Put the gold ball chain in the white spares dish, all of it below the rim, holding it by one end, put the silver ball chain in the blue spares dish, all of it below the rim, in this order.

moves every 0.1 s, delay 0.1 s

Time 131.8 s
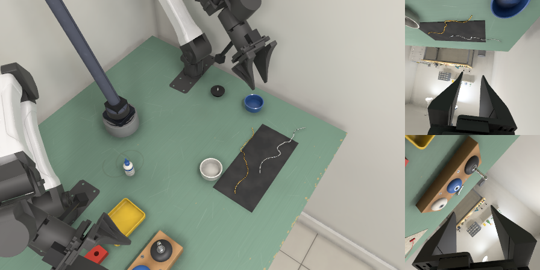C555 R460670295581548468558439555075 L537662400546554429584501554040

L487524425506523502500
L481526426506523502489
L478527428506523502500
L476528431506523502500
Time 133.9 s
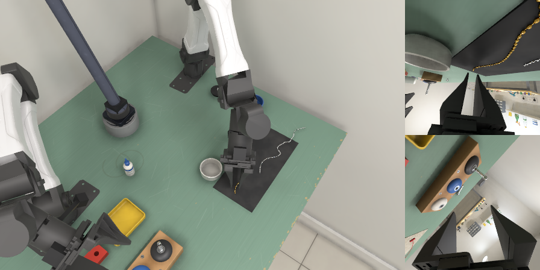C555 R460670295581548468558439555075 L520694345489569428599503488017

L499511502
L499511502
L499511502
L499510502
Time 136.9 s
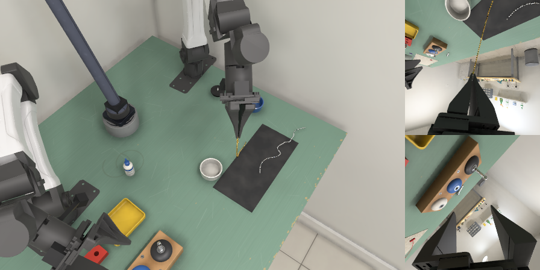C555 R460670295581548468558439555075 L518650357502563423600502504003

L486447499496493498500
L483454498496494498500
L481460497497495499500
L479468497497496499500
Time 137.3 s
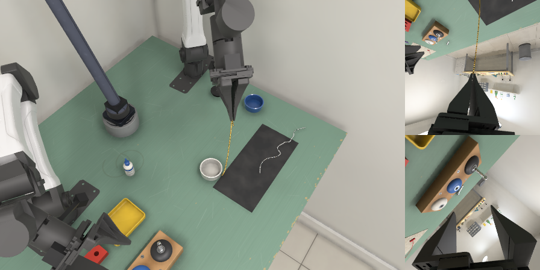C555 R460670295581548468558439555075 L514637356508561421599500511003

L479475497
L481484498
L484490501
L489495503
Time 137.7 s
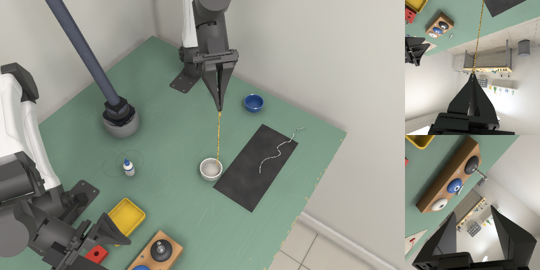C555 R460670295581548468558439555075 L507629356510559420599500513003

L493498505
L496497504
hold
hold
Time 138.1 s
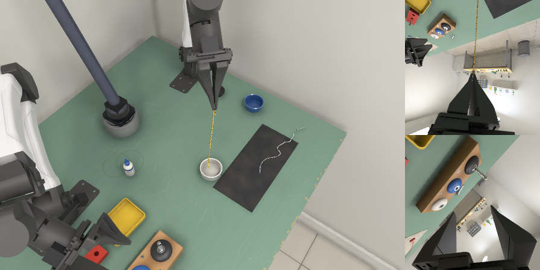C555 R460670295581548468558439555075 L505629356510559420599500513003

hold
hold
hold
L499501504
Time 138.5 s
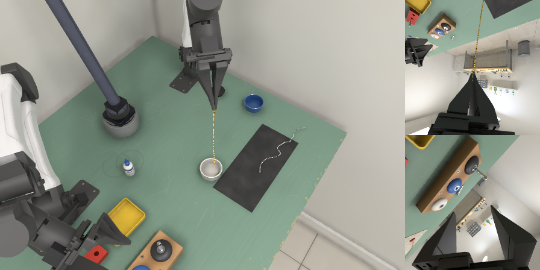C555 R460670295581548468558439555075 L505629356510559420599500513003

L499507505500500500500
L500519506501500500500
L500529505502501500500
L499536503
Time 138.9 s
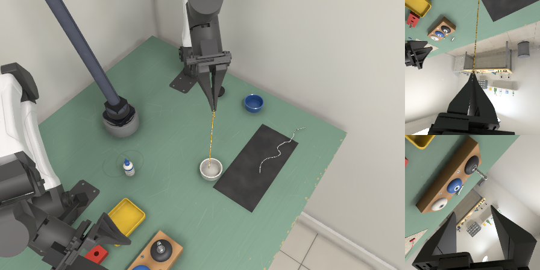C555 R460670295581548468558439555075 L505632358510560421599500513003

L499538501501502500500
L500540501501502500500
L501541502501503500500
L501541502501503500500
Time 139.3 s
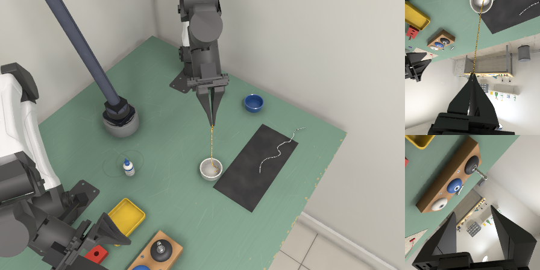C555 R460670295581548468558439555075 L505648358508563423599500511003

L501541502501503500500
L500541502501502500500
L501541502502502500500
L500542501502502500500
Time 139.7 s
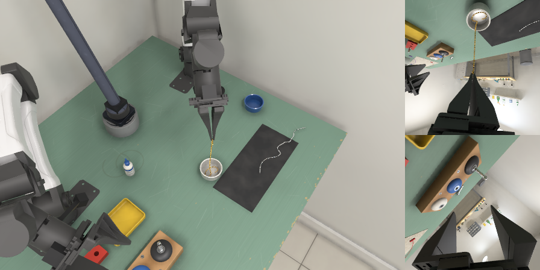C555 R460670295581548468558439555075 L505660358507565424600500509003

L500544500502503500500
L499548500503503500500
L499549501504503500500
L499548501504502501500
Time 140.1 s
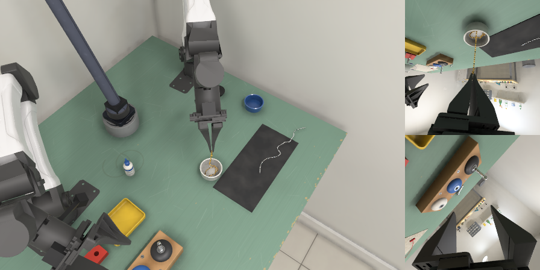C555 R460670295581548468558439555075 L504676358504566425600500506003

L500545502503502501500
L500539502503502500500
L500534502
L500527502502502500500
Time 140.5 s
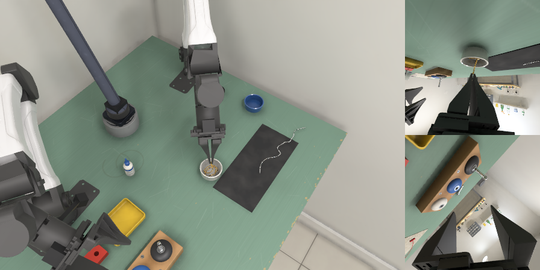C555 R460670295581548468558439555075 L504687358503568427600500504003

L500520503
L500513502
hold
hold
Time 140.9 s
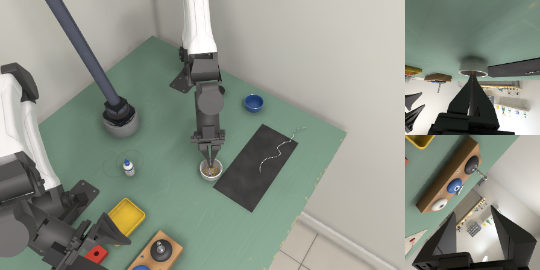C555 R460670295581548468558439555075 L504692358503569427600500503003

L500506503
hold
hold
hold
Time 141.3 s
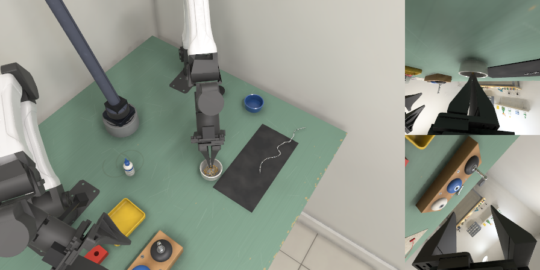C555 R460670295581548468558439555075 L504692359503569427600500504003

hold
hold
L500505501501501500509
hold
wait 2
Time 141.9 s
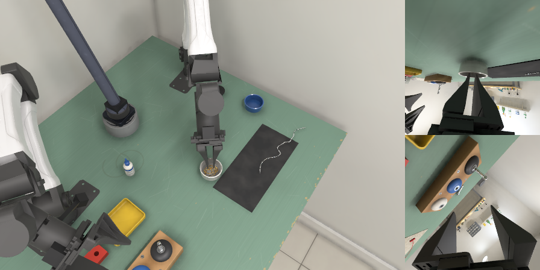C555 R460670295581548468558439555075 L504693359503569428600500503012

hold
hold
L504492501
L510480502
L526468502
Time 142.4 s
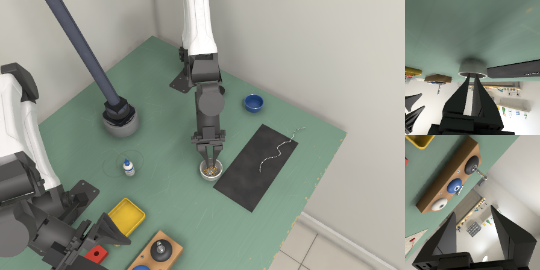C555 R460670295581548468558439555075 L505692360502570429600500503012

L543460500499500500504
L558467498
L565481499498501500500
L564501500
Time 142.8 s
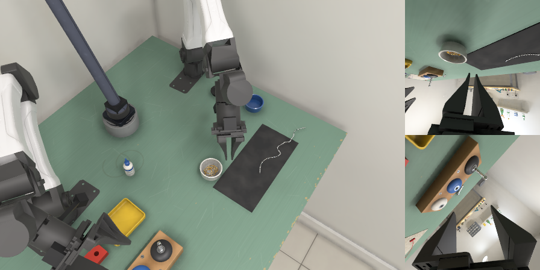C555 R460670295581548468558439555075 L519683360502570429600500503012

L558519501501501500500
L542528503
L526527502
L514516500
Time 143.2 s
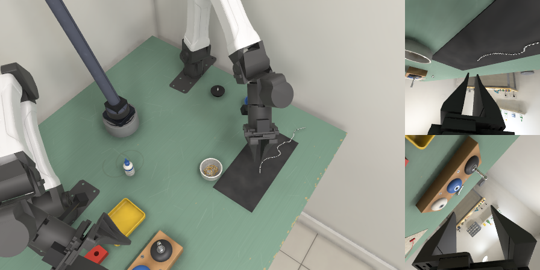C555 R460670295581548468558439555075 L537690361502571430600500503016

L507508498
hold
L500506501
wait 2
L499512502500500503500
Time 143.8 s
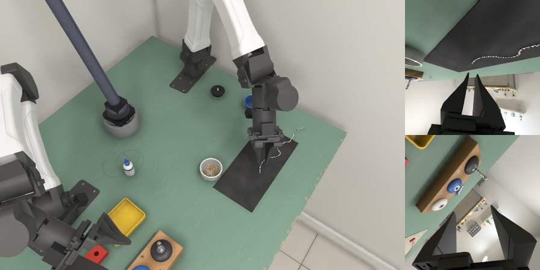C555 R460670295581548468558439555075 L539690360503570429600499503016

L499518503499500504500
L498521504499500505500
L498519504499500504500
L498514502
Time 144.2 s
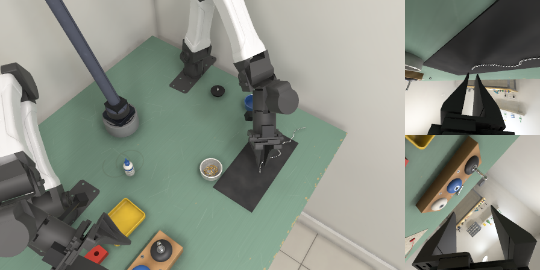C555 R460670295581548468558439555075 L539694361500569428600502503016

L499511501
L499510501
L499510502
L498510502
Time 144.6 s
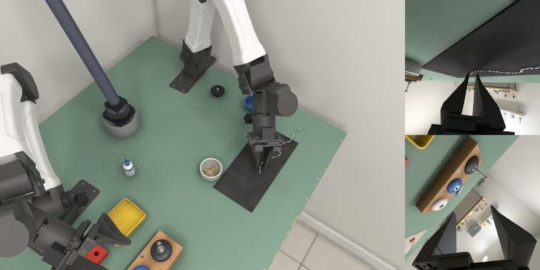C555 R460670295581548468558439555075 L539696361500569427600503503016

L498509502
L498509502500500502490
hold
L500509502501499501500
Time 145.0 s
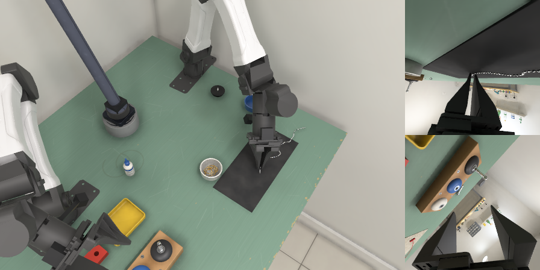C555 R460670295581548468558439555075 L538697361499568427600504502002

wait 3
L503494504
L507479506
L514463509501496501500
L522449508499494499500
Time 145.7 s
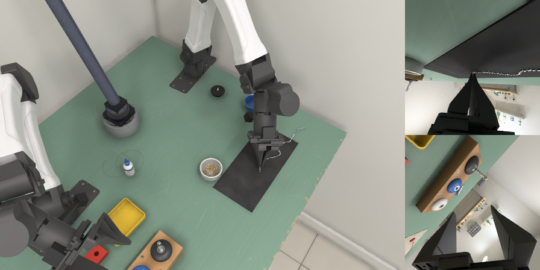C555 R460670295581548468558439555075 L539695363498570429600506503002

L530439509497489497500
L535436512496484497500
L538437520497478497500
L539440528498474498500
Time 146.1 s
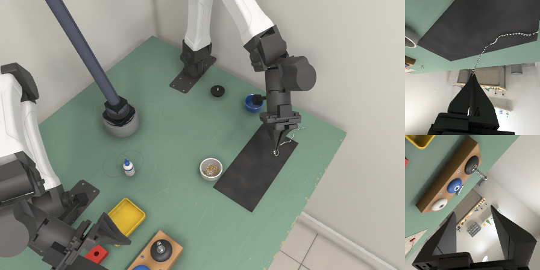C555 R460670295581548468558439555075 L548678366509569428599504516002

L541442534498472498500
L541443538498472498500
L539443540498472497500
L535442543498472497500
